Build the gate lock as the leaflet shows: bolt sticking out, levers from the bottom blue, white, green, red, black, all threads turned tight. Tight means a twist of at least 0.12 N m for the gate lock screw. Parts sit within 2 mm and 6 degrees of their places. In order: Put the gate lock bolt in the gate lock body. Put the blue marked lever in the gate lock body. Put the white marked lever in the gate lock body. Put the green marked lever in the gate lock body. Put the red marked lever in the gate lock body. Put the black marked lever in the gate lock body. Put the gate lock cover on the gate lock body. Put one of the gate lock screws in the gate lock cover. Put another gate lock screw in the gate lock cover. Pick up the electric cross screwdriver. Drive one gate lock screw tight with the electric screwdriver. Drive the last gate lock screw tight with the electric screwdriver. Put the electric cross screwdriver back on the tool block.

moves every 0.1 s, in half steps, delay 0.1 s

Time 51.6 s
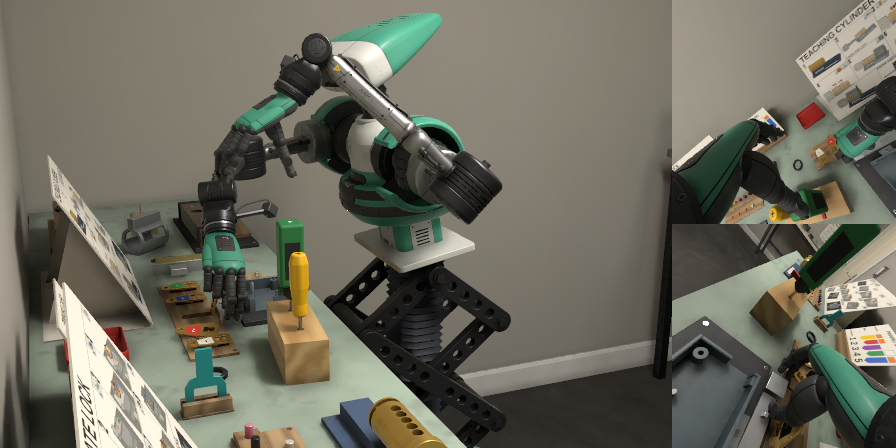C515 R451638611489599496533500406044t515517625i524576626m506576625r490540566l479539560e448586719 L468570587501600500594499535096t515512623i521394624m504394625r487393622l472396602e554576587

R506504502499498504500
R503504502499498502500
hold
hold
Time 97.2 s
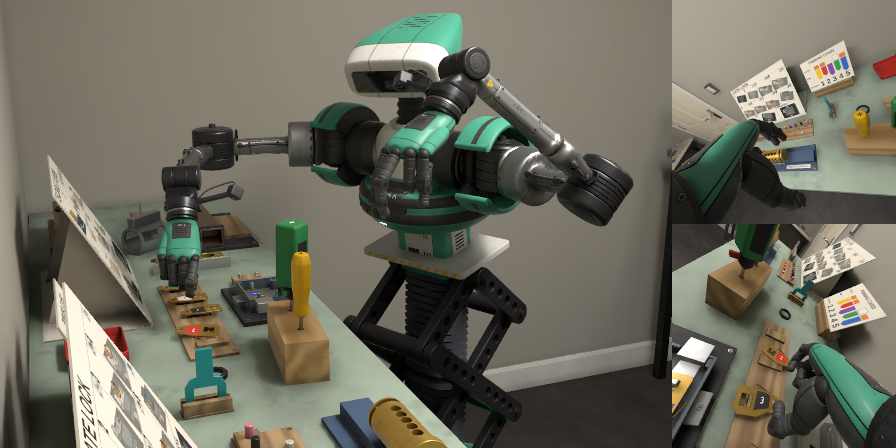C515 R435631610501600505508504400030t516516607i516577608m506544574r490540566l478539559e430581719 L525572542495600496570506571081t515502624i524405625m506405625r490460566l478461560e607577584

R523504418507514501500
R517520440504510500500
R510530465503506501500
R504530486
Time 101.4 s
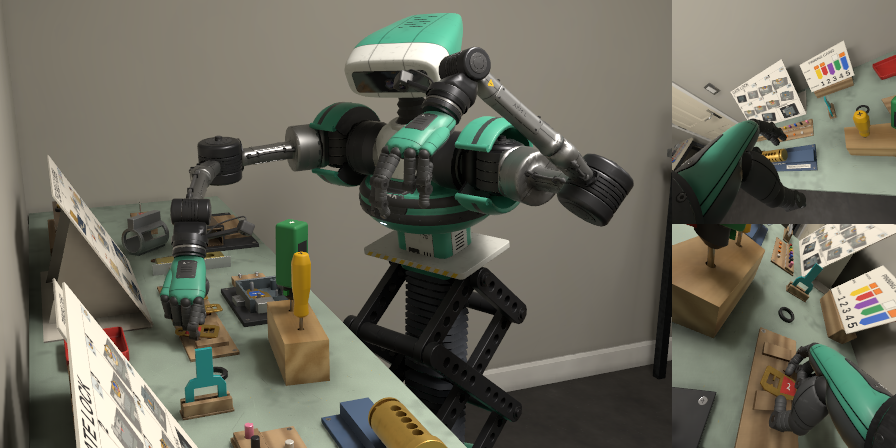C515 R439644594501600507499507400020t517523606i517570608m506545564r490542558l478541552e436584699 L525572542495600497570506571081t515502624i524405625m506405625r490460566l478461560e607577584

R500492500484500500500
R500490500484500500500
R500490500488500500500
R501492502493500499500
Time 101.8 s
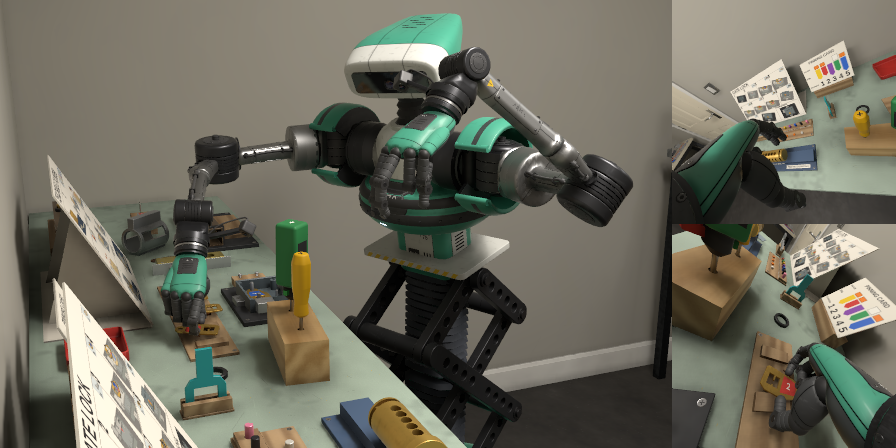C515 R439642593501600495499495400020t517523607i517570608m506545564r490542558l478541552e434584704 L525572542495600497570506571081t515502624i524405625m506405625r490460566l478461560e607577584

hold
hold
hold
hold
hold
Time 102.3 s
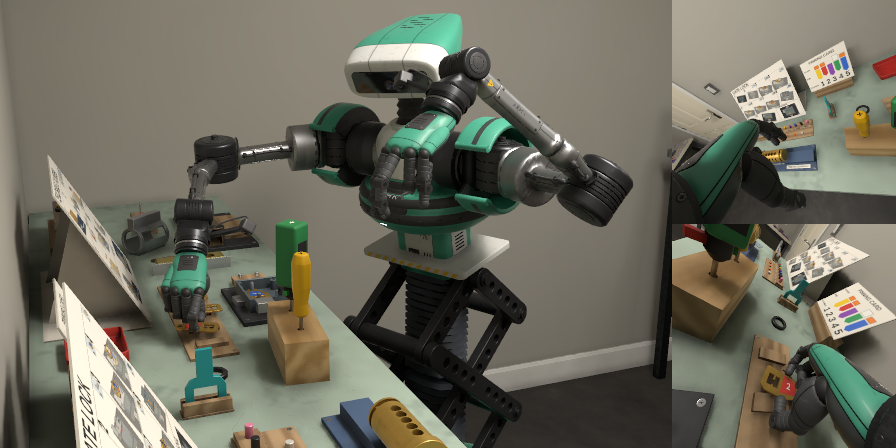C515 R439642593501600492499492400020t517523607i517570608m506545564r490542558l478541552e434585705 L525572542495600497570506571081t515502624i524405625m506405625r490460566l478461560e607577584

R501498502500498500500
R502498503499494498500
R500500504497492499500
R499500507497490499500
R501500506499488498500
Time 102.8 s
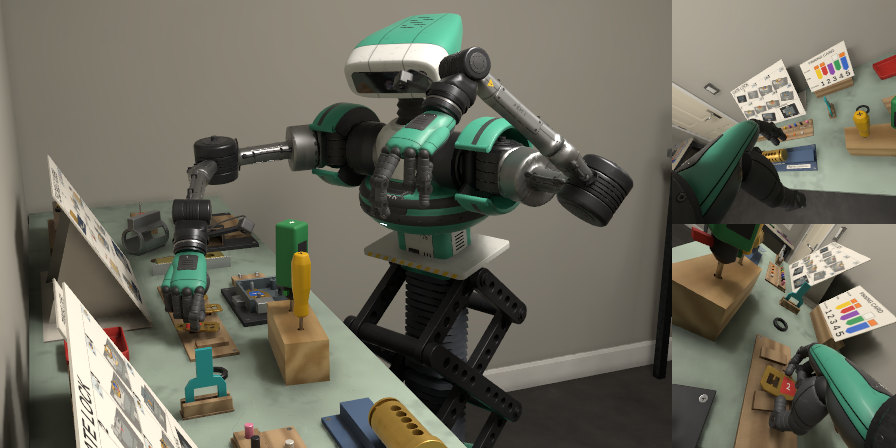C515 R439642594502600491503491400020t517523607i517570608m506545564r490542558l478541552e433585706 L525572542495600497570506571081t515502624i524405625m506405625r490460566l478461560e607577584

R501498506499488498500
R501500506499490498500
R500500509499490498500
R502500508499490498500
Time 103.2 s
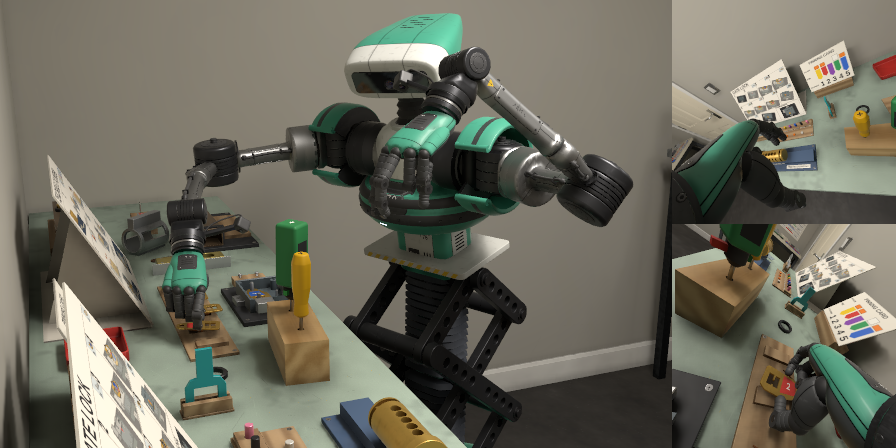C515 R440642595504600491511490401020t517523607i517570608m506545564r490542558l478541552e433587707 L525572542495600497570506571081t515502624i524405625m506405625r490460566l478461560e607577584

R501498506499488498500
R501498506499488498500
R501500506501488497500
R501500506501490497500
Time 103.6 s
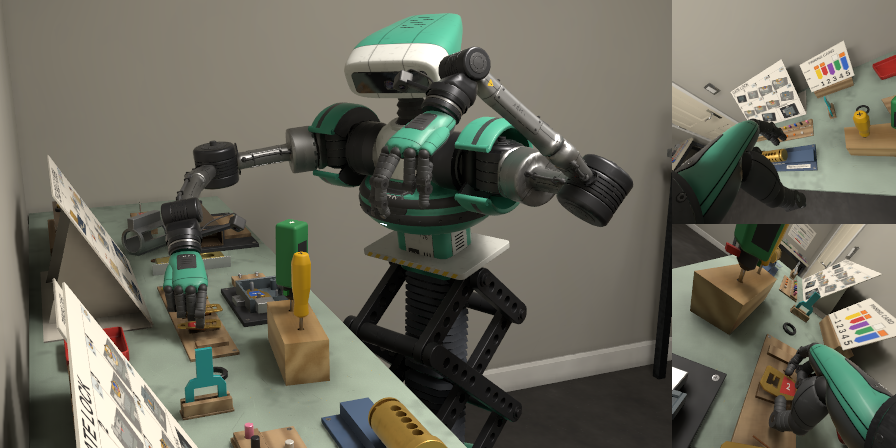C515 R440642597506599491519490402020t517523607i517570608m506545564r490542558l478541552e433588708 L525572542495600497570506571081t515502624i524405625m506405625r490460566l478461560e607577584

R501500506499490498500
R501500506500490500500
R501500506499488498500
R501498506499488498500
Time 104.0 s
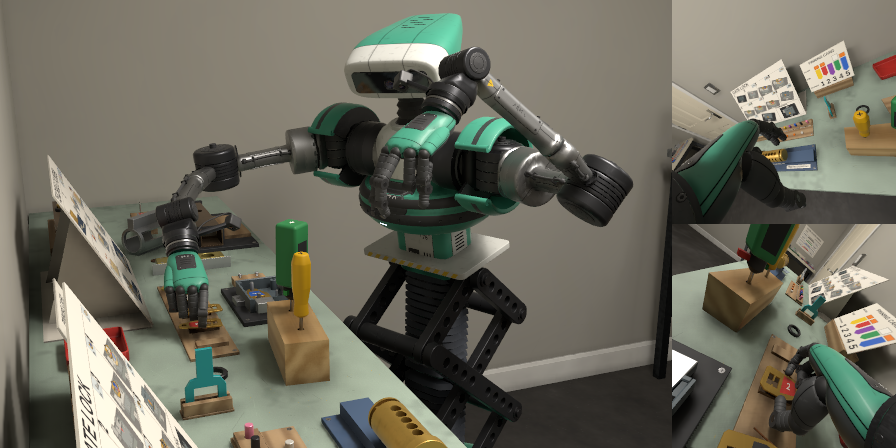C515 R440642598508599491526489404020t517523607i517570608m506545564r490542558l478541552e433590708 L525572542495600497570506571081t515502624i524405625m506405625r490460566l478461560e607577584

R502500508499490498500
R501498506499490498500
R501500506501490497500
R501502506501490497500
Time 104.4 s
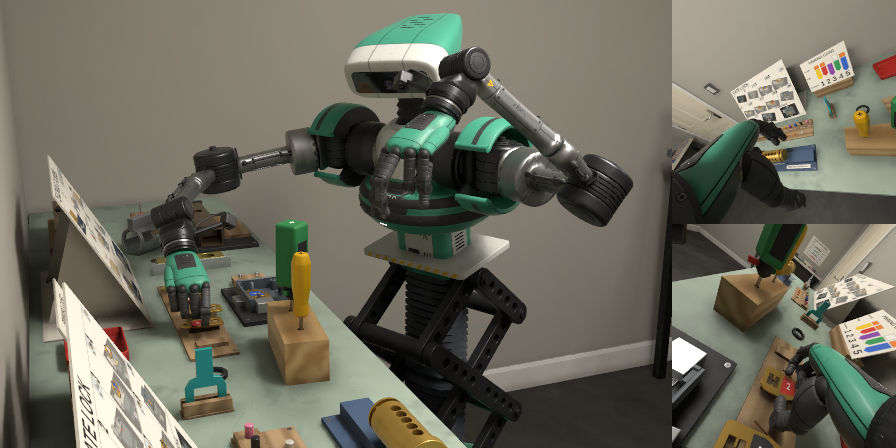C515 R440642599510599491533488406020t517523607i517570608m506545564r490542558l478541552e433591709 L525572542495600497570506571081t515502624i524405625m506405625r490460566l478461560e607577584

R502504503500492500500
R501506502500494500500
R501508502
hold
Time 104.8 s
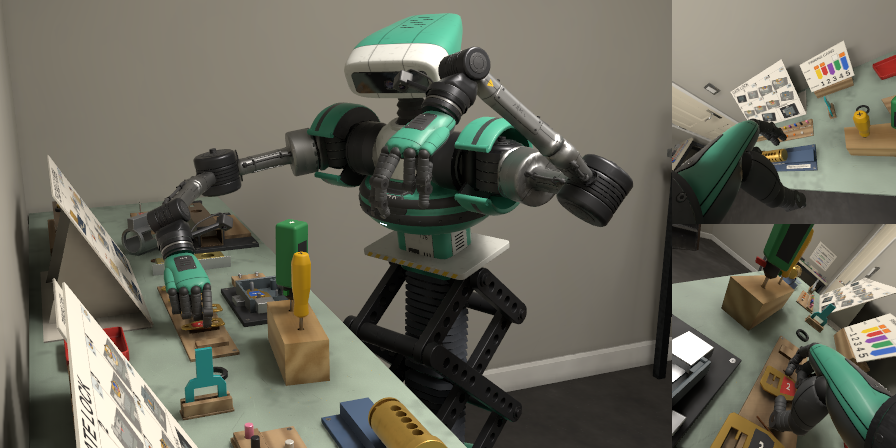C515 R441643599511599492537488408020t517523607i517570608m506545564r490542558l478541552e434593708 L525572542495600497570506571081t515502624i524405625m506405625r490460566l478461560e607577584

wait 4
Rt500501499i501497499
Rt500500501i500499500
Rt500499500i500501500
R500502500t500498500i500502500
Rt500497500i500503500
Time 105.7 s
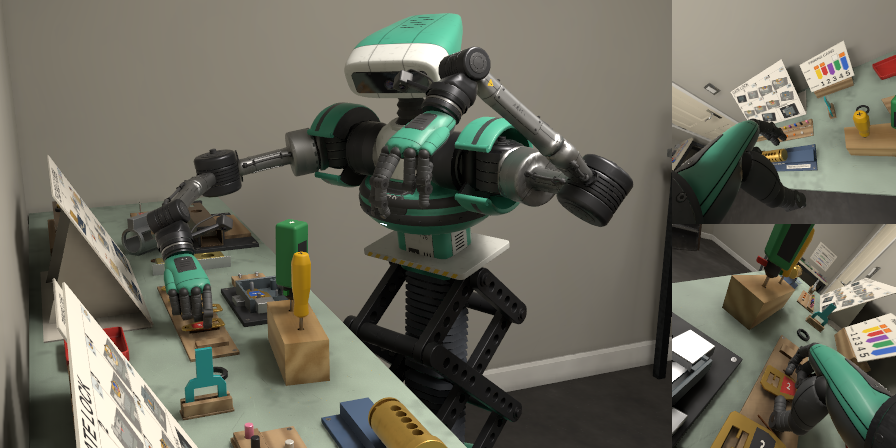C515 R441643600511599492537488408021t517522607i517570608m506545564r490542558l478541552e434593708 L525572542495600497570506571081t515502624i524405625m506405625r490460566l478461560e607577584

Rt499496500i499504500
Rt499494501i499508500m500499504r500500502l500499502
Rm500499507
Ri499506500m500499507r500499506l501498503
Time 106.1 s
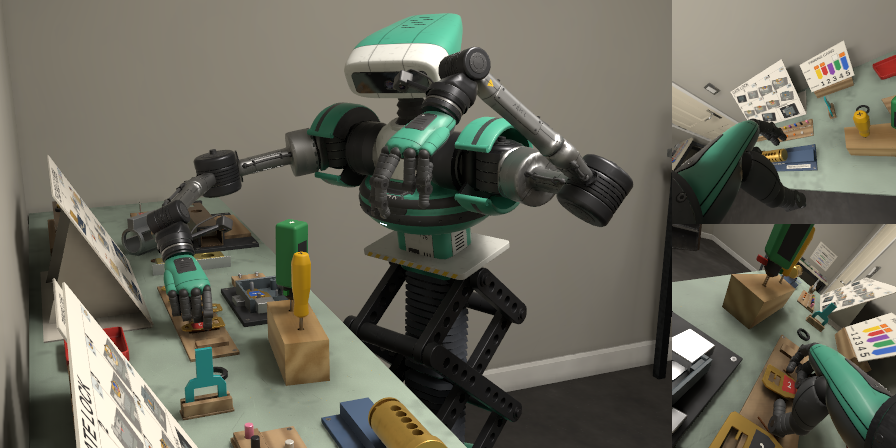C515 R441643600511599492537488408029t516517607i516577608m506544566r490542559l478541553e434593708 L525572542495600497570506571081t515502624i524405625m506405625r490460566l478461560e607577584

Ri500501499m500500506l501498503
R500496500i500499500r500499505l501499503 L496500505
R501488497i500498500r500500502l500499502 L488500511
R503470496t500501499m500500501r500500502l500500502e498480497 L472500527
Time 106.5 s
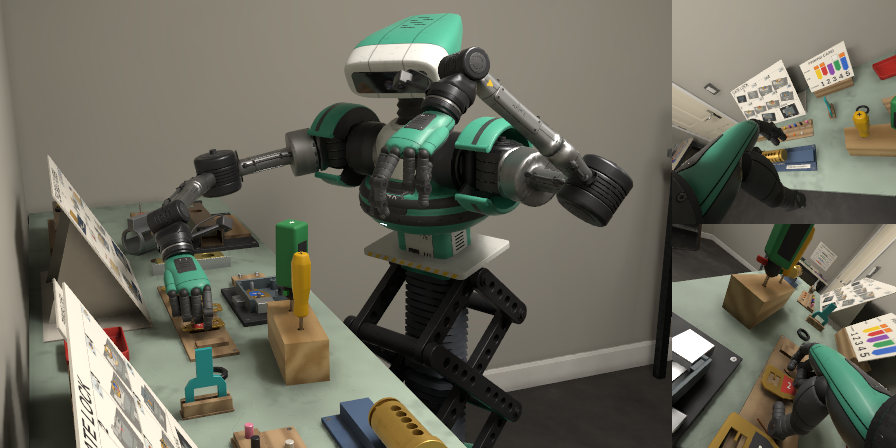C515 R441643600511599492537488408032t516515607i516579608m506544573r490540564l479539557e434593708 L525572543495600497570506571081t515502624i524405625m506405625r490460566l478461560e607577584

R501448497 L452500545
R497436511500502500500 L436500561
R493440532500506500500l500500501 L424500573
R486452561501512502500 L418500578501500497500
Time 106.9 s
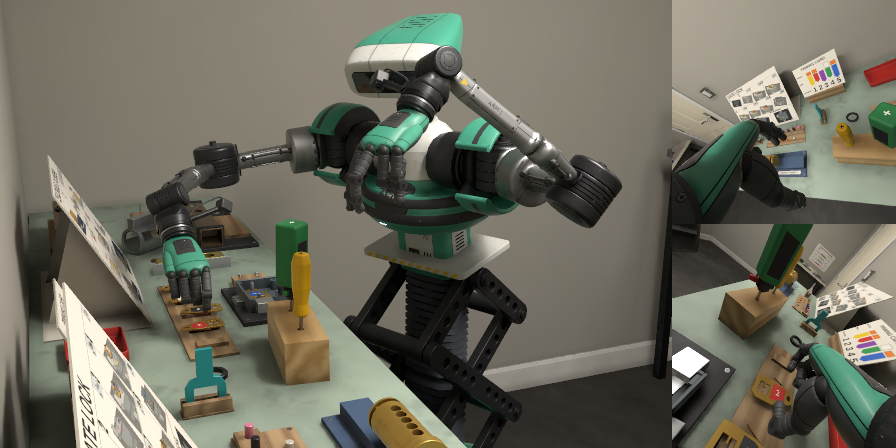C515 R441633600511599492537488408030t516516607i516578608m506544574r490541566l479539559e433589708 L514573552495600496570506571081t515502624i524405625m506405625r490460566l478461560e602577583

R478462588501518502500 L415500582e430486489
R474468604503522501500 L415502582
R471468612504522503500e495474618 L416500579
R471470612504522503500e504476613 L418502578
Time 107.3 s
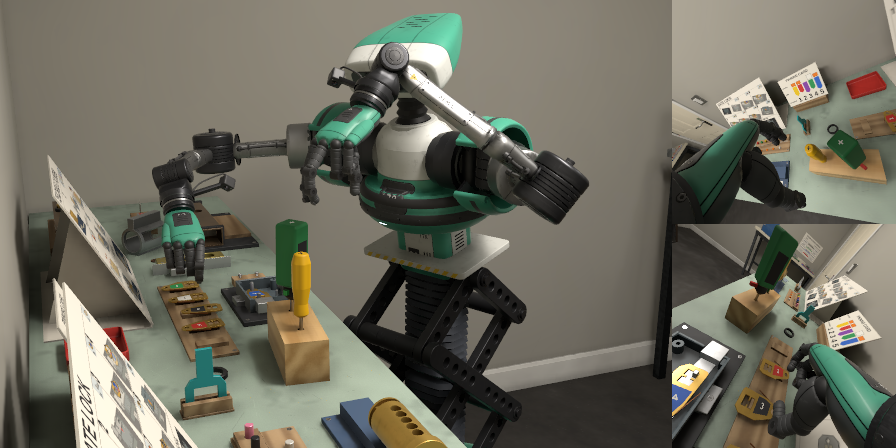C515 R436626618508599491524489404030t516516607i516578608m506544574r490541566l478539559e430584726 L497573568497600497570505571081t515502624i524405625m506405625r490460566l478461560e588575580

R471470612504522503500 L418504578
R471472612505524502500 L420512577502502499500
R471470612505524502500 L419524576502506499500
R471470612504522500500 L424538573500510500500
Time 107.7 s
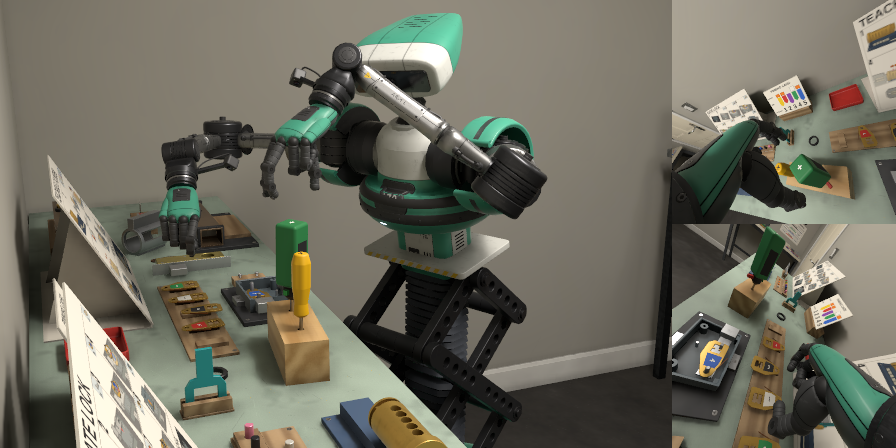C515 R430620640504600492509492401030t516516607i516578608m506544574r490541566l478539559e432581748 L481575583497600497570504571081t515502624i524405625m506405625r490460566l478461560e571573581

R471470612504522500500 L429554570500514500500e445516513
R471470612505522502500 L433562565500516500500e454518512
R471470612505524502500 L433568565501518502500
R471470612505524502500 L433568565501518502500
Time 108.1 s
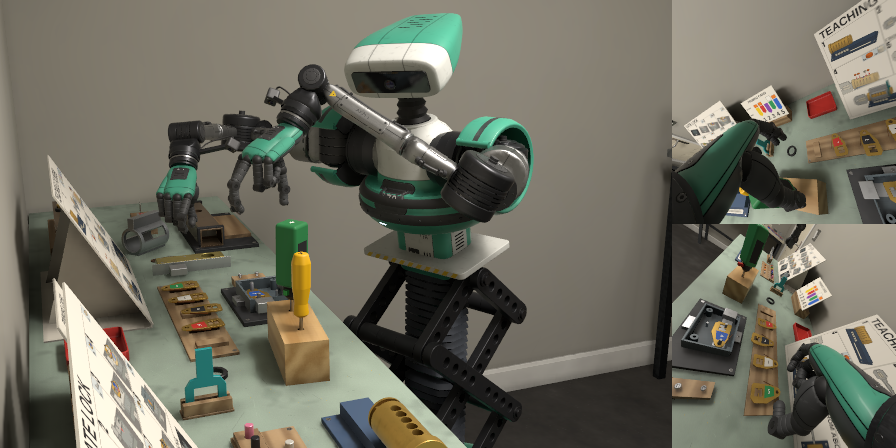C515 R424614662502600494493494400030t516516607i516578608m506544574r490541566l478539559e440580768 L466585597498600497577504564081t515502624i524405625m506405625r490460566l478461560e559575584

R470470613504522500500 L433568565500518500500
R470468613504522500500 L435566564500518500500
R470470613504522500500e563512559 L435566564500518500500
R471470612505522502500e561514548 L435566564500518500500
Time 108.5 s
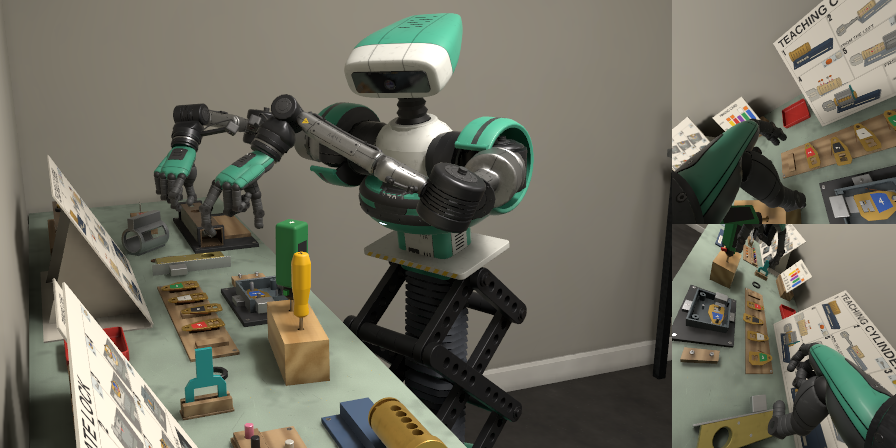C515 R418608685501600496477496403030t516516607i516578608m506544574r490541566l478539559e453580784 L453599610498600498584503554081t515502624i524405625m506405625r490460566l478461560e548580588

R472470610504522500500 L432566563501518502500
R474474600506522499500 L432568563501518502500e451524535
R476476584504518500500 L434568562500516500500
R482482563504512500500 L438568560500516500500
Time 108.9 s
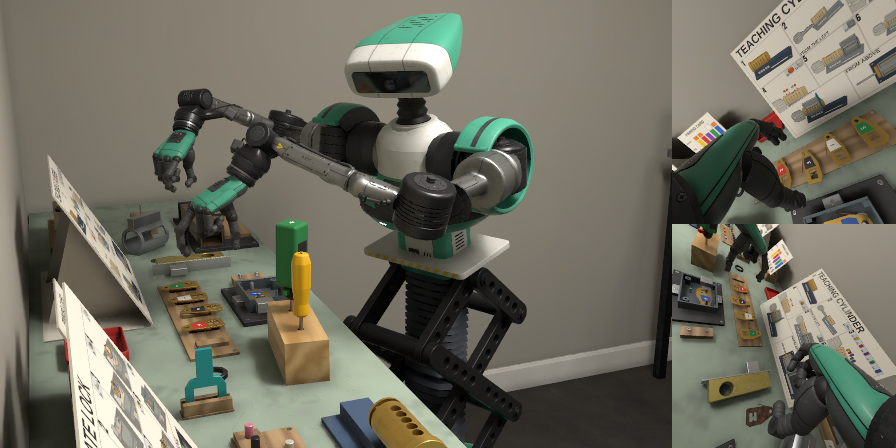C515 R413602705500600498463498407030t516516607i516578608m506544574r490541566l478539559e465582793 L439613623498600499590503543081t515502624i524405625m506405625r490460566l478461560e538586595

R488488544503508501500 L440570557501516502500
R493494525 L451570544501512502500
R498498508502502499500 L470568528501508502500
R500498500 L486556512
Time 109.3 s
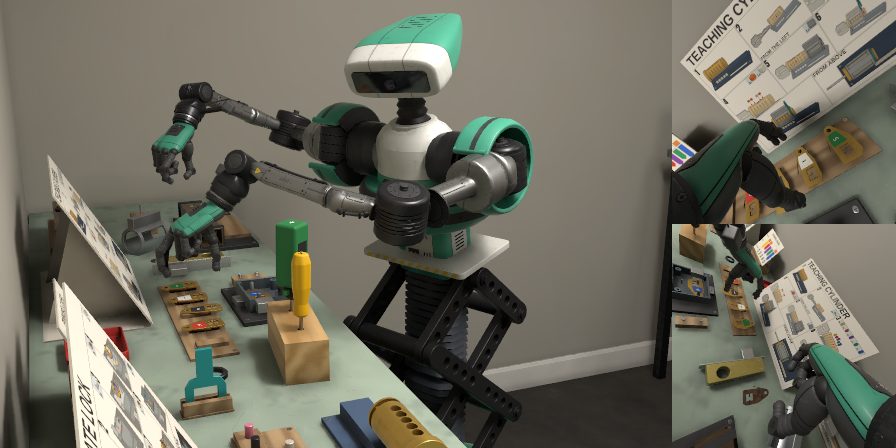C515 R410601713499600499458499409030t516516607i516578608m506544574r490541566l478539559e470583796 L428627634498600499594502534081t515502624i524405625m506405625r490460566l478461560e529591603

L496540505
L499522498
Le502498499
hold
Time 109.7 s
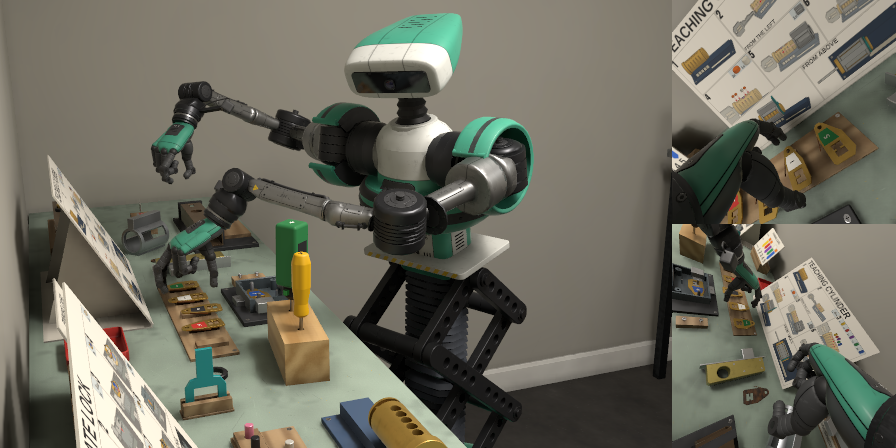C515 R410600713500600500458500409030t516516607i516578608m506544574r490541566l478539559e469583795 L427634635498600499594503533081t515502624i524405625m506405625r490460566l478461560e528595605

hold
hold
hold
hold
hold
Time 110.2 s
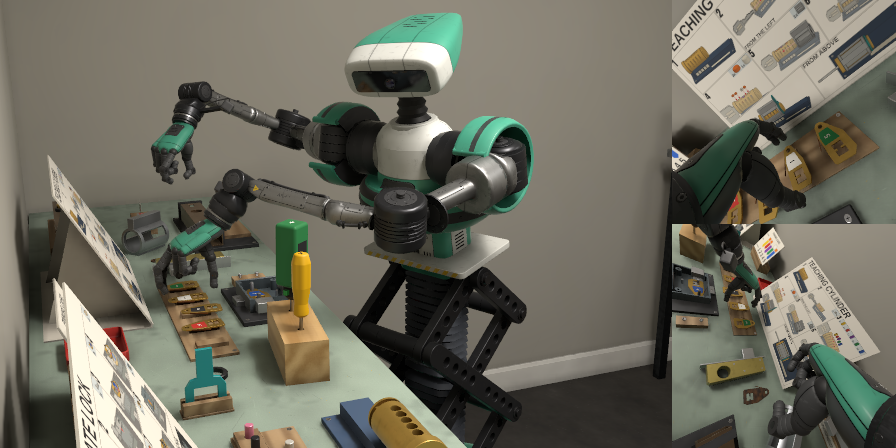C515 R410600713500600500458500409030t516516607i516578608m506544574r490541566l478539559e469582795 L427634635497600499594503533081t515502624i524405625m506405625r490460566l478461560e529594605

hold
hold
L500498500
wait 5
L502506499
L502512499500502500500
L501522497
L498526497
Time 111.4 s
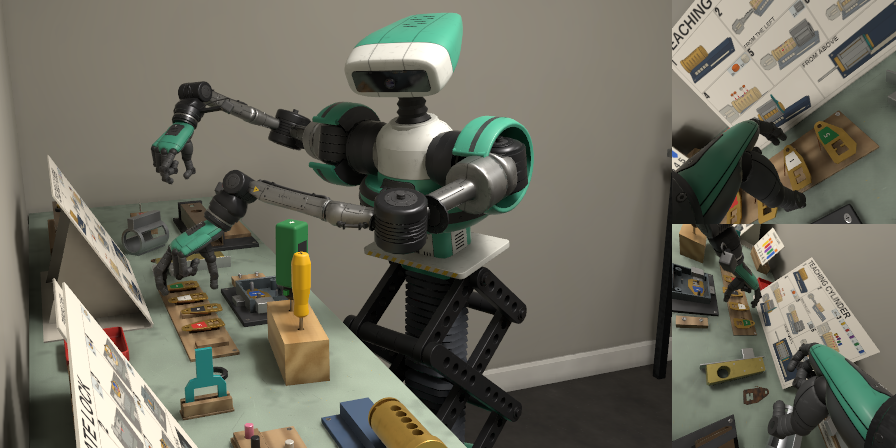C515 R410600713500600500458500409030t516516607i516578608m506544574r490541566l478539559e469582795 L428635634497600499594503533081t515502624i524405625m506405625r490460566l478461560e529595605

L498524497
L499516498
hold
hold
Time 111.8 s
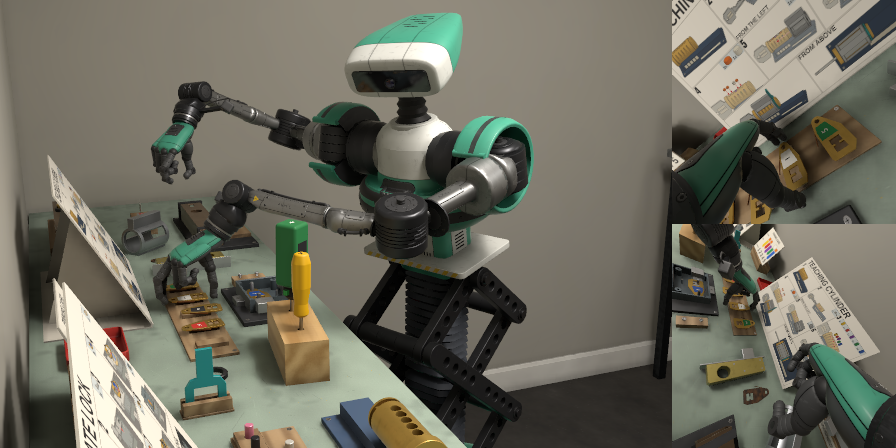C515 R410600713500600500458500409030t516516607i516578608m506544574r490541566l478539559e469582795 L427640634497600499595503532081t515502624i524405625m506405625r490460566l478461560e529597605

hold
L501500502t500498500i500503500m500503500
Lt500495500i500505500m500505500
Li500505500m500505500
Lt500496500i500505500m500505500
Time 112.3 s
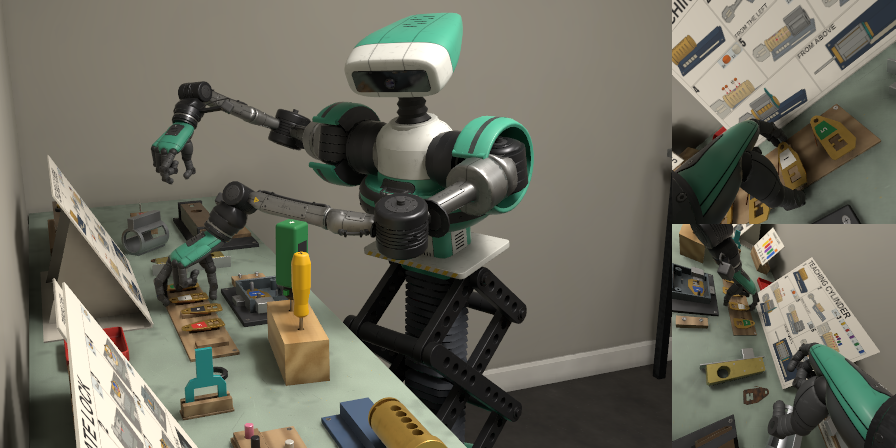C515 R410600713500600500458500409030t516516607i516578608m506544574r490541566l478539559e469582795 L427640634497600499595503532075t516499625i524408625m506408625r490460566l478461560e529597605

Lt499500500i500501500m500501500
Lt500495500i500502500m500502500r500500499l501500499
Lt500490501i500504501m500503500r500500497l501500498
Lt501487501i500505501m500505500l501500497
L500496500r500500497
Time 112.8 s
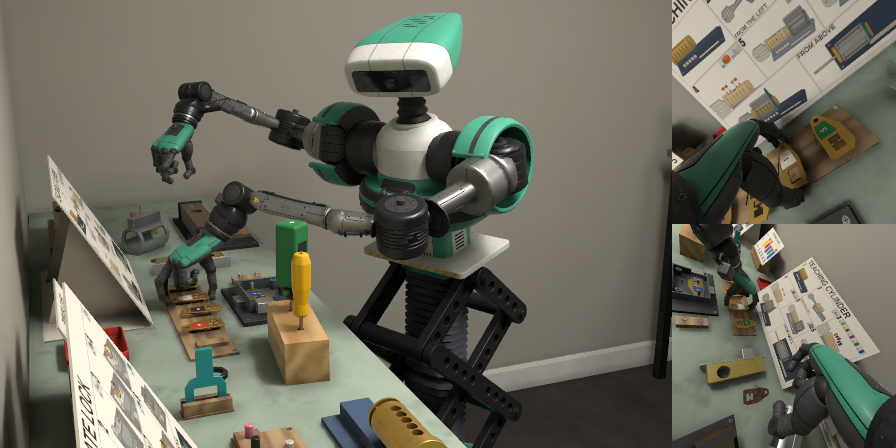C515 R410600713500600500458500409030t516516607i516578608m506544574r490541566l478539559e469582795 L427640634497600499595503532071t515496625i524410626m506410625r490460564l479461558e529597605

L500488500t500489500i499507500m500507500r500500497l501499497
L500476500
L503458501500504500500r500500497l500499498
L507446501500508500500m501506499r500499497l500500498
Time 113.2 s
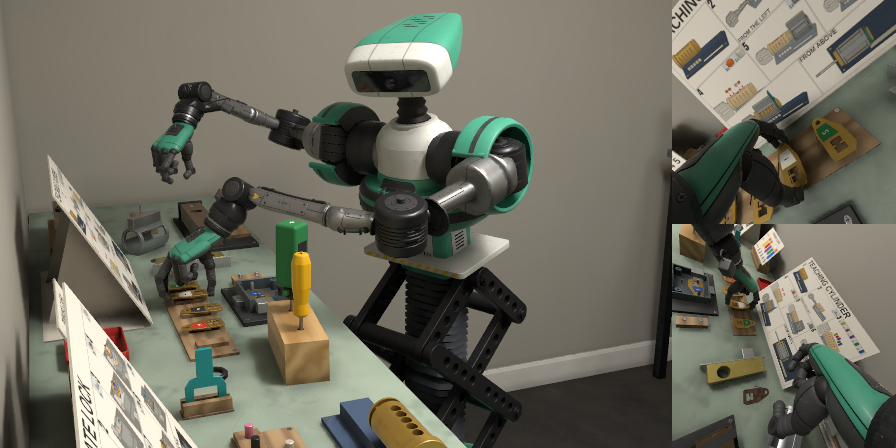C515 R410600713500600500458500409030t516516607i516578608m506544574r490541566l478539559e469582795 L427637634497600499595503532069t515496625i524412626m505411626r490460561l479460555e529596605

L517450497498520501500
L527462499498534501500t501489500i498505500r500499497l500499498e528486468
L537478497499548503500e541496459
L545488498501558502500
